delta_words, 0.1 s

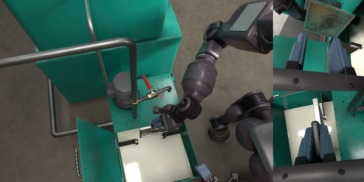R 88 890 237, -64 76 -14, -21 1 98, 10. L 272 966 63, -52 -5 86, 9 99 11, 38. Camera 1427, 0 92 40, 100 0 0

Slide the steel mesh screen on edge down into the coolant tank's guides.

R left 10 down 28 away 1 tipaway 0 close 10 L right 0
